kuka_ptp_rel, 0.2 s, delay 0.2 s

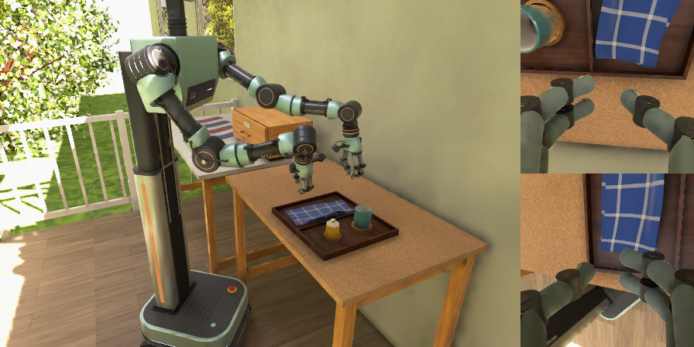R joints 25 -8 83 25 -112 61, 512 -64 168, -13 50 -86, 62 -63 -46, 22, tips 0 -20 146, 12 19 147, -12 19 146. L joints 57 -15 32 -10 -84 -37, 683 85 169, 11 1 -99, -65 76 -7, 23, tips 0 21 146, 12 -19 147, -12 -19 147. Torso joints 830. Base. Camera 698 -1148 677, -27 88 -39, 96 29 -2

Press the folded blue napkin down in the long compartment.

R: PTP_REL {A1 -0.02, A2 0.01, A3 0.05, A4 0.01, A5 -0.02, A6 0.00}
R: GRIP(22.0)
L: PTP_REL {A1 -0.05, A2 -0.01, A3 0.11, A4 -0.03, A5 -0.05, A6 0.00}
L: GRIP(22.9)
